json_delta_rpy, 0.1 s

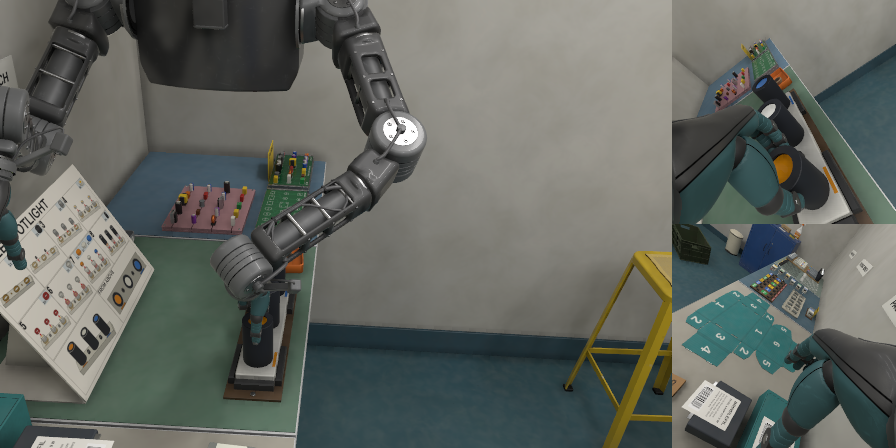R 679 -162 1163, 0 0 -100, 100 0 0, 96, tips 15 -12 123, 21 106 124, 4 106 125, -13 107 122. L 432 131 928, 0 -1 -100, 100 6 0, 49, tips 15 -13 124, 24 -77 125, 6 -77 125, -10 -43 56. Base. Camera 1300 266 1626, -88 0 -48, -3 100 5

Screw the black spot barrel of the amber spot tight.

{"left": {"position": {"x": -0.3, "y": 1.3, "z": 0.0}, "rotation": {"roll": -0.1, "pitch": 0.1, "yaw": -11.9}, "grip": 0.35}}
